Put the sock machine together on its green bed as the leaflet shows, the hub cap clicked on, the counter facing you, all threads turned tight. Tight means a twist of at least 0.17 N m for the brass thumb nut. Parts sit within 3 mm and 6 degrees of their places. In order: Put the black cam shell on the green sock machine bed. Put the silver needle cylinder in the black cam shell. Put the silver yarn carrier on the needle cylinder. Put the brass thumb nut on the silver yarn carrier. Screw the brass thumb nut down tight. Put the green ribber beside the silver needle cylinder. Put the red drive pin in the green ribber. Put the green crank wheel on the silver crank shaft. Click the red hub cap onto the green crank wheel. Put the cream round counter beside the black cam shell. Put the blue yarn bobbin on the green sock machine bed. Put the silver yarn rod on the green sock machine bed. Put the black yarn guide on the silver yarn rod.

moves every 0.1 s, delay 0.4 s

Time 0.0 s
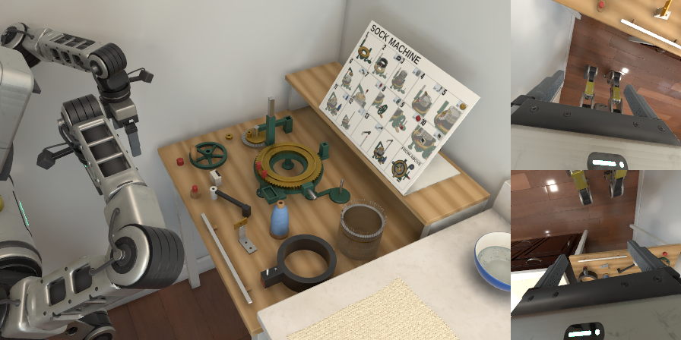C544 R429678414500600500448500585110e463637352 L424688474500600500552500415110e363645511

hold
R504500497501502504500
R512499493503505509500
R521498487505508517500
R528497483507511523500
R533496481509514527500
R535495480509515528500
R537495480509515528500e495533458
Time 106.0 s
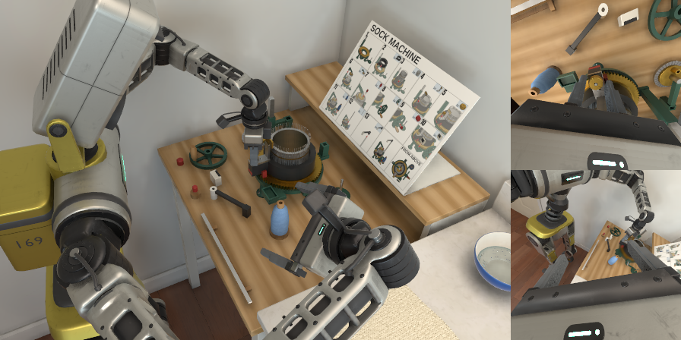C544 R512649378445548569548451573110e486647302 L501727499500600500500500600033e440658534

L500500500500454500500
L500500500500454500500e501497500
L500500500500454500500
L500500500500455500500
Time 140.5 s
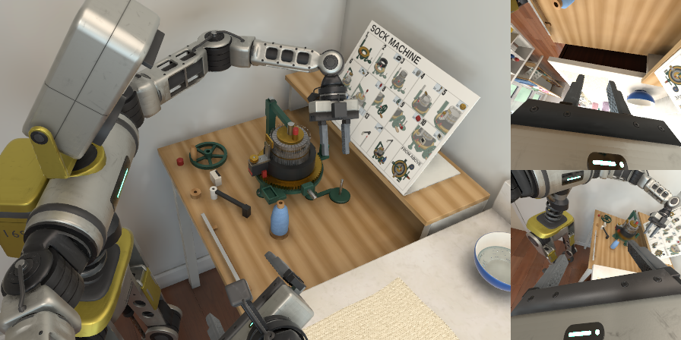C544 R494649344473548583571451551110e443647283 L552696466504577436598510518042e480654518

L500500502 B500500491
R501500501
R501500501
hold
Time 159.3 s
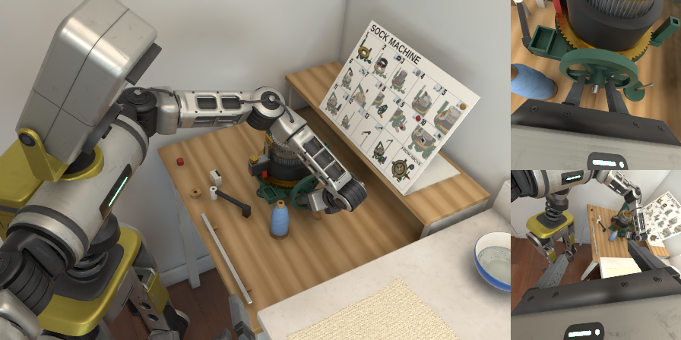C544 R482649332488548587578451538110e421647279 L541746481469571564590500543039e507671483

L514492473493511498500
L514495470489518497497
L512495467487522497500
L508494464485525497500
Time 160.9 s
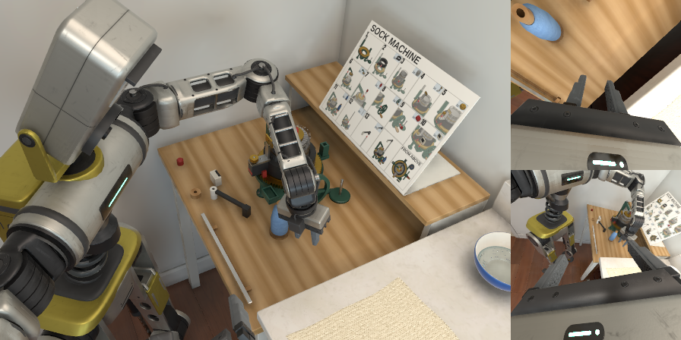C544 R482649331488548587578451538110e421647279 L531731433516599505582489444036e504659495

hold
hold
hold
hold
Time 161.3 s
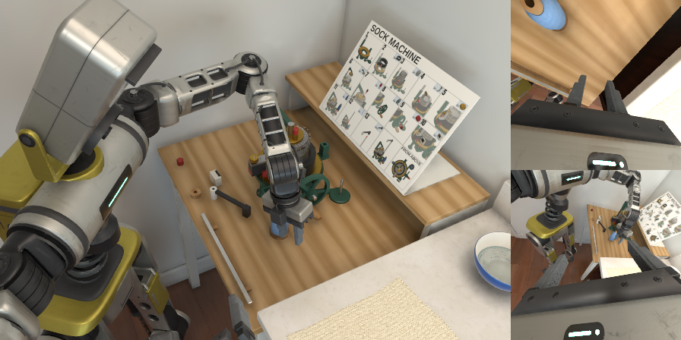C544 R482649331488548587578451538110e421647279 L523731432513599491576484437036e497660505

L500501501
hold
hold
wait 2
Le497513502
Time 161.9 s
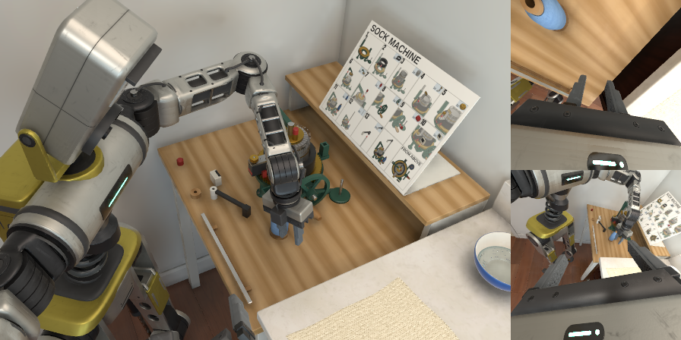C544 R482649332488548587578451538110e421647279 L523731433513599492576485437036e497661505

Le495522503
L500500500e494526502
Le494525501
Le494524500
Le494524498
Le493524498
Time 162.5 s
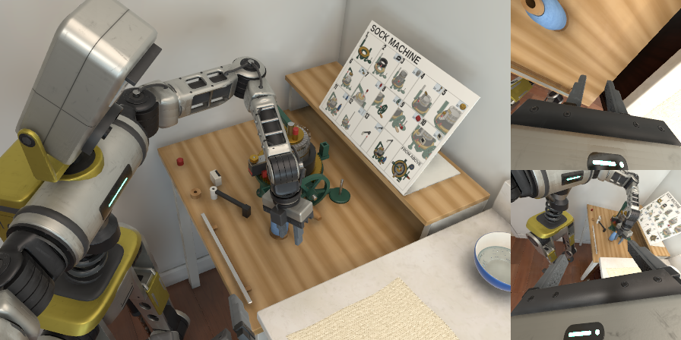C544 R482649332488548587578451538110e421647279 L523731433512599492576485437036e496665506

Le493525496
Le492526495
Le492526493
Le491526491
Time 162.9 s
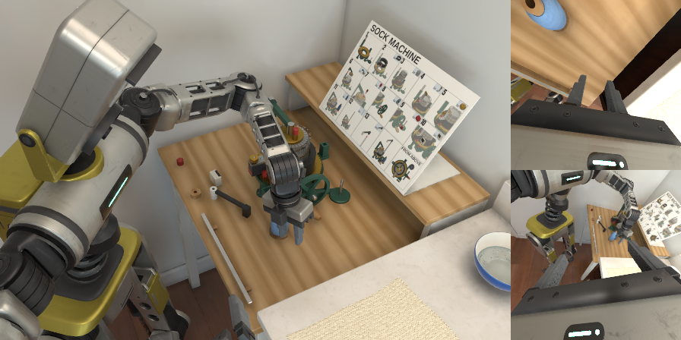C544 R482649331488548587578451538110e421647279 L523731433513599492576485437036e493676506

Le491527489
Le490527487
Le489528485
Le489527483
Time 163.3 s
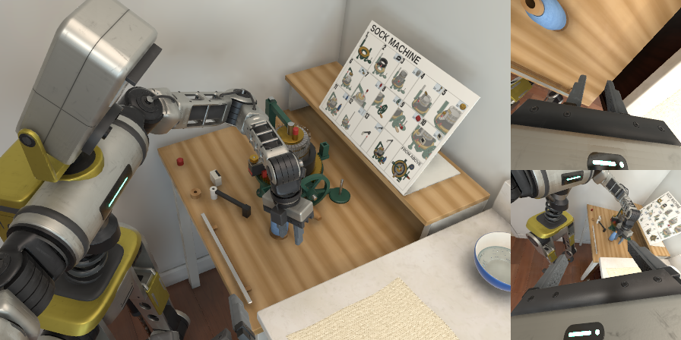C544 R482649331488548587578451538110e421647279 L523731433513599491576485437036e490687504

Le492519487
hold
hold
L491502507498500501500e494492517
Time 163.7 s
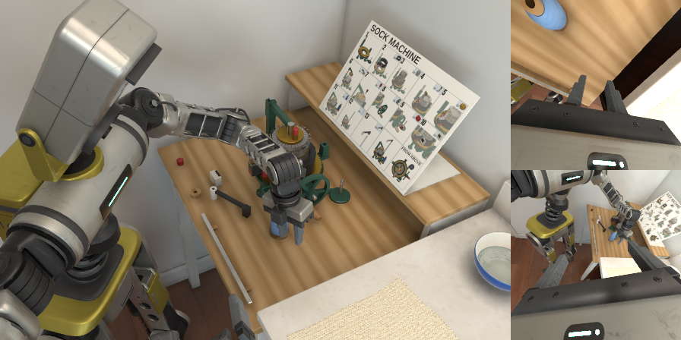C544 R482649332488548587578451538110e421647279 L523731433513599491576485437036e485699498

L481504516494500502500e482487533
L471506526491499503500e465490542
L465508532490497504500e453486546
L468508531492496503500
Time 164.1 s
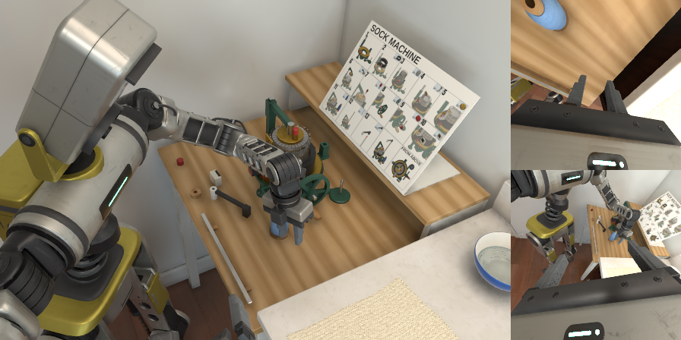C544 R482649332488548587578451538110e421647279 L523731433513599492576485437036e483704495

L475507528496495502500
L478507527497495502500
L481507526498495502500
L483507523499495502500e476471517
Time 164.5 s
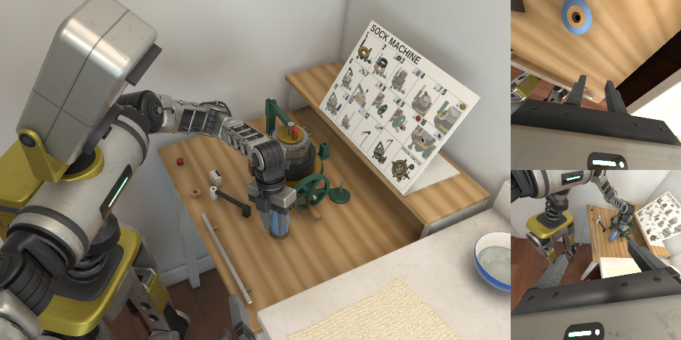C544 R482649332488548587578451538110e421647279 L512734443509598480578481441036e469699513

L484506521500495502500e471493508
L485506522500494502500e462511501
L484507524501493501500e454523494
L478510534503490502500e443523489
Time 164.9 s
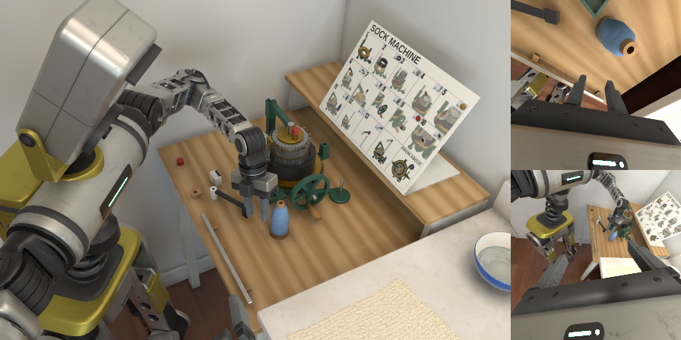C544 R482649332488548587578451538110e421647279 L502737455508597476583480448036e456683527

L470512545505486503500e433516484
L466513552507484503500e429518473
L466513553510483503500e435525461
L465514551512482503500e446522457
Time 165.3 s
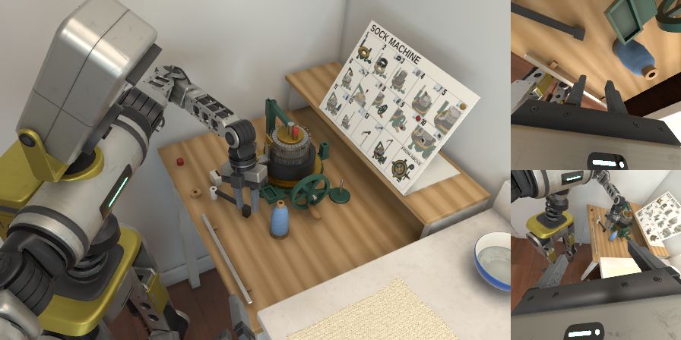C544 R482649331488548587578451538110e421647279 L496739465508597476588482456036e439686529

L463513550513481504500e456515458
L461511550515480505500e465512460
L459511549517480506500e472510462
L457510548520479507500e478506467
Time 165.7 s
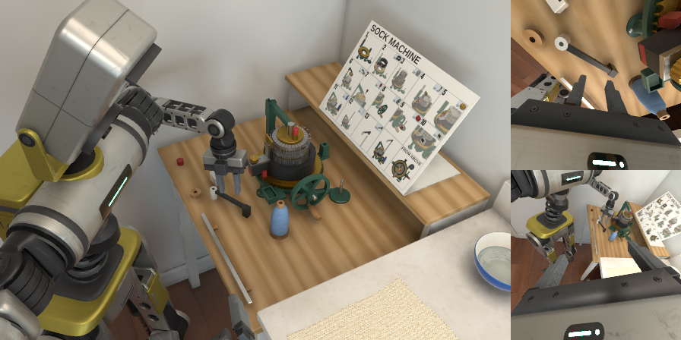C544 R482649332488548587578451538110e421647279 L482744487509599487596488476036e409694518

L456508546521478508500e483506469
L457506543521479508500e489508472
L461505539519480507500e493510475
L470504529515485505500e499512478
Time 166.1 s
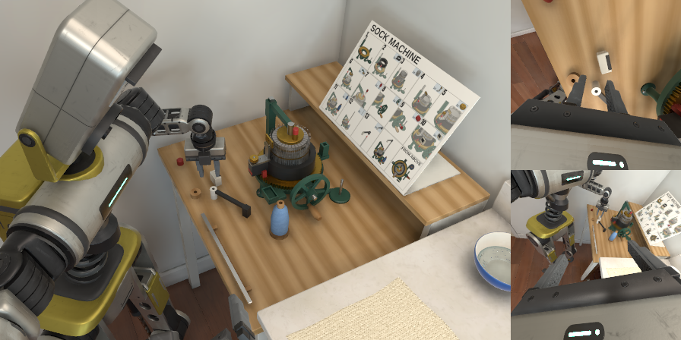C544 R482649332488548587578451538110e421647279 L466749509503599511600496503036e392699500

L480503518510490504500e501509485
L491502509505495502500
hold
hold
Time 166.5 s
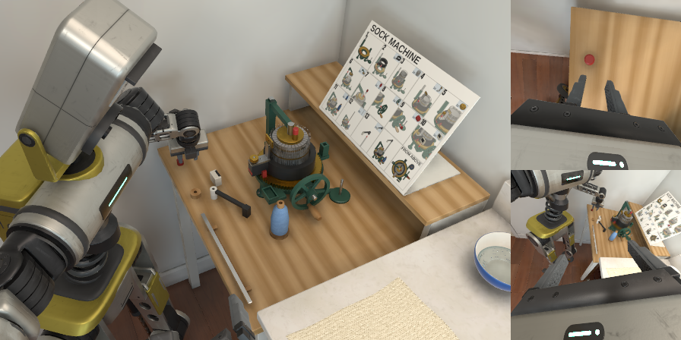C544 R482649332488548587578451538110e421647279 L447752529485591538594501534036e386702489

hold
L500501499
hold
hold
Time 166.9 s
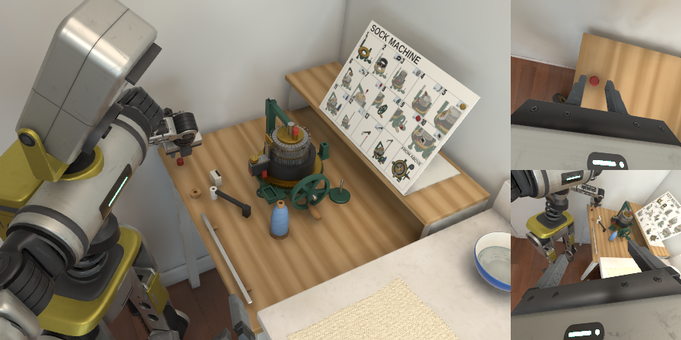C544 R482649332488548587578451538110e421647279 L442753535479587545590500543036e386704485

hold
L500507501
L499514502
L498517503
L498515503
L499513503
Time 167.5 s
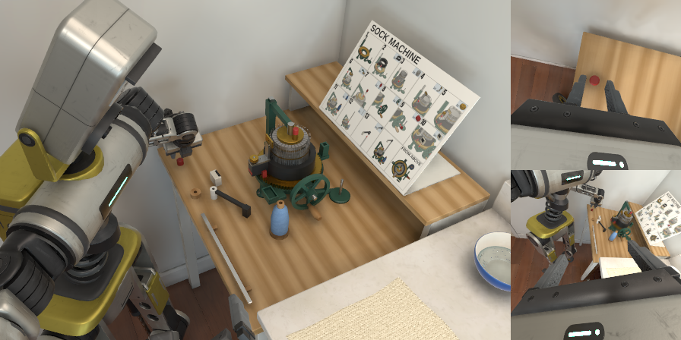C544 R482649332488548587578451538110e421647279 L442753534479587545590500543036e386704485

L499512503
L499507501
L500502500
L500500500
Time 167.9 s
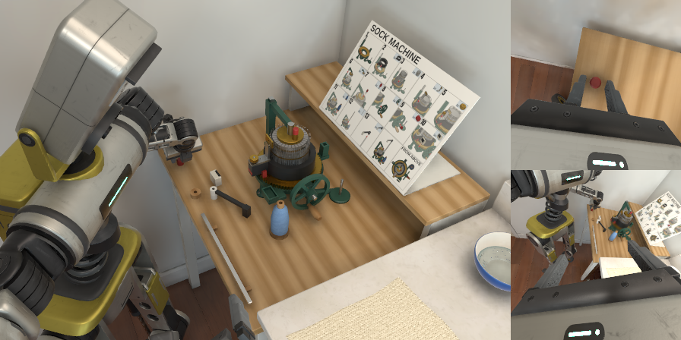C544 R482649332488548587578451538110e421647279 L441759536479587545590500543036e387705483

L500500500500500500464
hold
hold
hold
hold
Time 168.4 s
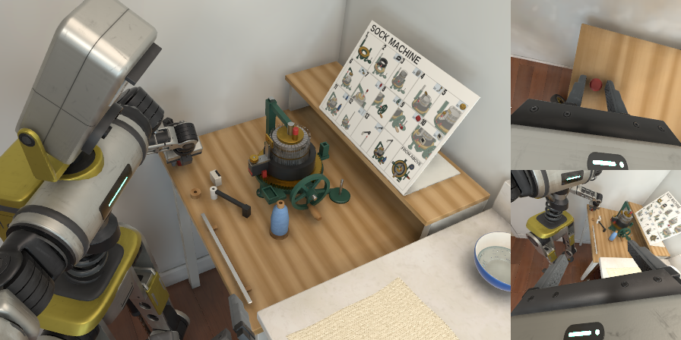C544 R482649331488548587578451538110e421647279 L441763536479587545590500543036e387706483

hold
L500490499
L502482495498502500500e496493506
L508484481491508501500
L513490467484515502500
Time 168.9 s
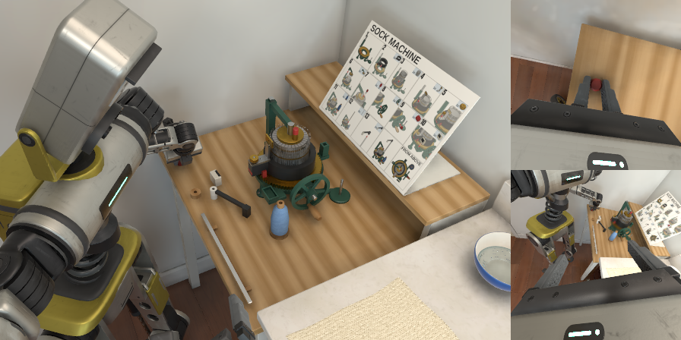C544 R482649332488548587578451538110e421647279 L441763536479587545590500543021e387706483

L516494457479519502500
L517495452476521502500
L518495450475522502500e506498515
L518494448475522502500e510501516
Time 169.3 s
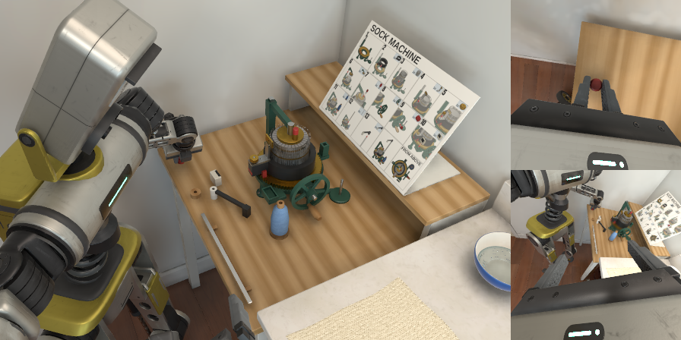C544 R482649332488548587578451538110e421647279 L443757530481590539594505535021e386704485

L517493447475523501500e513505515
L518492447475524500500e517507515
L518491446476524500500e520501526
L517489445477524500500e524494535
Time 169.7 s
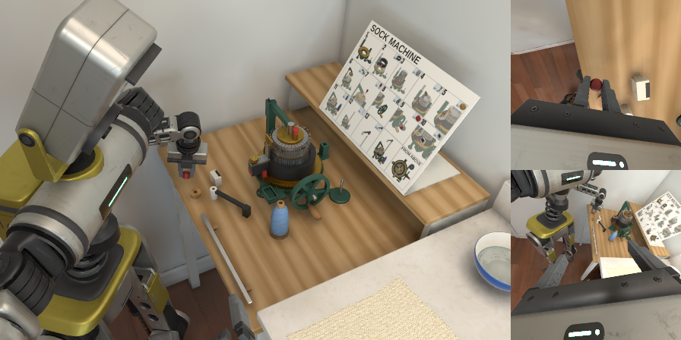C544 R482649332488548587578451538110e421647279 L450754509486598511599514500021e387702489

L516488444478524499500e529495535
L517488443478525497500e537495536
L517487442478525496500e545499532
L518487443479526496500e554503526
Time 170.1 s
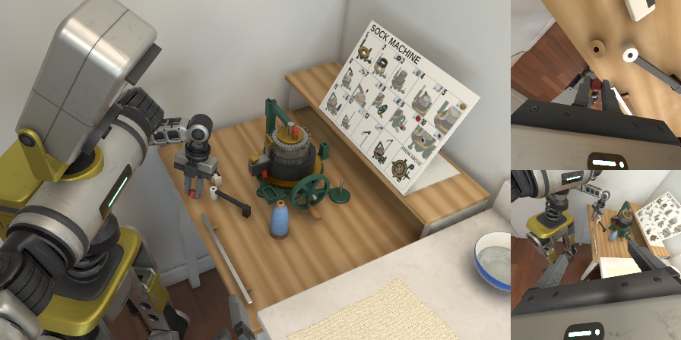C544 R482649331488548587578451538110e421647279 L457750486483597482591509460021e394704497

L518487445481526495500e559511514
L519488446482527493500e559520499
L522488447484527491500e559526486
L524489449486528490500e560526475
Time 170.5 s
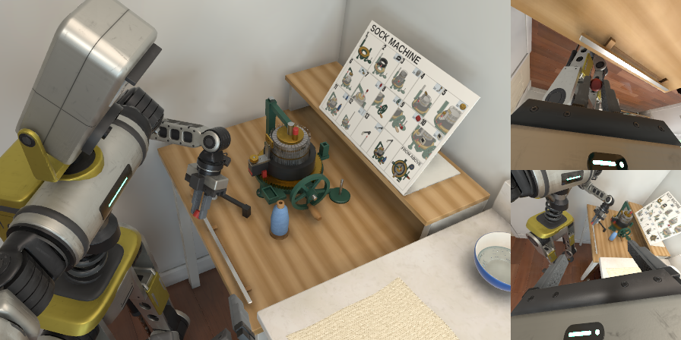C544 R482649332488548587578451538110e421647279 L464745461474588460569488429021e410702512

L526491452488529489500e564519472
L528493456491529488500e569506475
L530496464495527488500e565497475
L529498471498524488500e557492475
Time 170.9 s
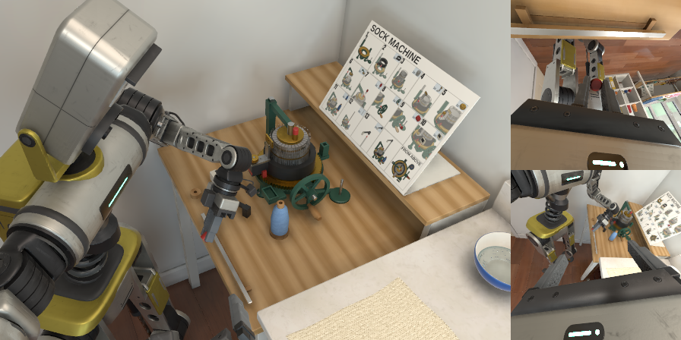C544 R482649332488548587578451538110e421647279 L472740438464580453533463413021e436710512

L523499478499518490500e541492479
L516499486499512493500e526493486
L508499493499507497500e513495494
L503500498500502499500
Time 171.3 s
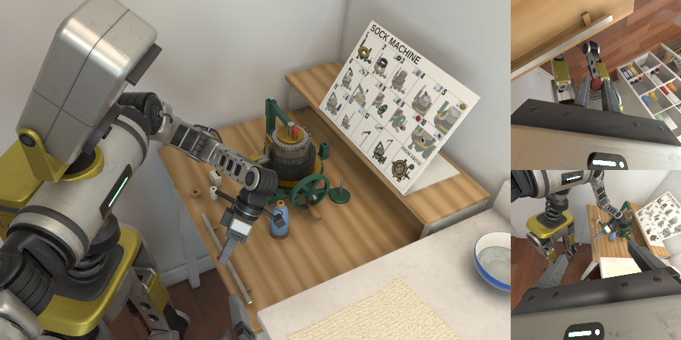C544 R482649332488548587578451538110e421647279 L483737420458582461488452413021e464714500

hold
hold
hold
Le508489508
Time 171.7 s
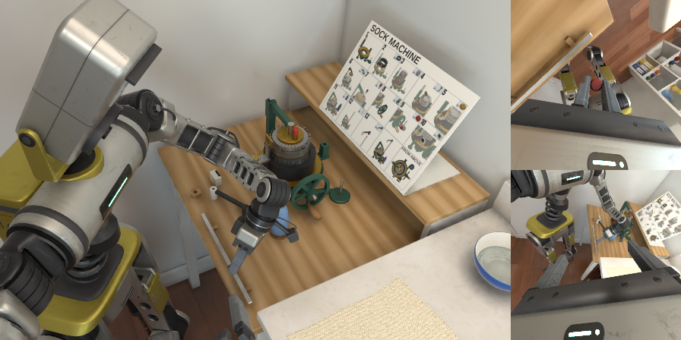C544 R482649332488548587578451538110e421647279 L489737414459585466470453417021e477711493

Le515478515
Le517474516
Le516474513
Le515474511
Le514474509
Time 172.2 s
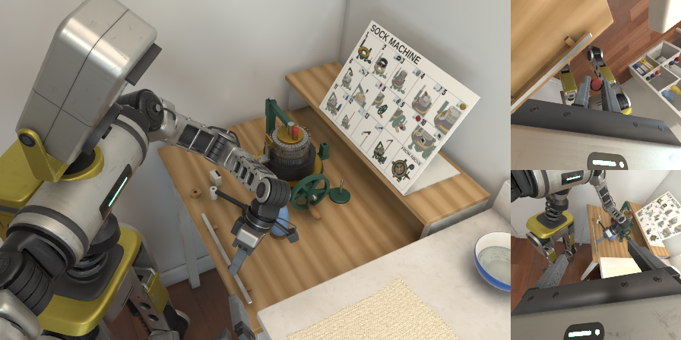C544 R482649331488548587578451538110e421647279 L489737414459585467470453417021e478709494

Le514474507
Le513474506
Le512475504
Le512475503
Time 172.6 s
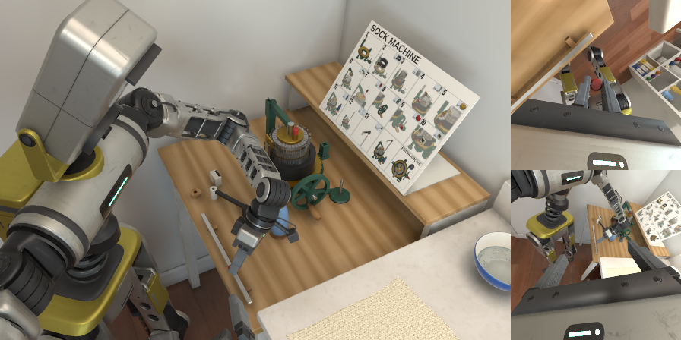C544 R482649331488548587578451538110e421647279 L489737414459585467470453417021e486698500

Le511477501
Le510477500
Le510476499
Le508480499
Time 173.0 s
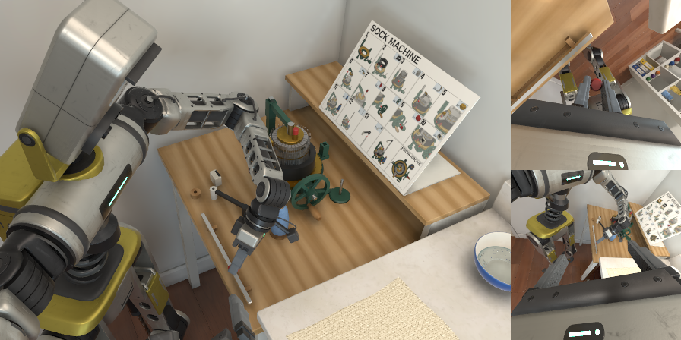C544 R482649332488548587578451538110e421646279 L489737414459585467470453417021e492686502

L501500500
hold
hold
L501500500500501499500
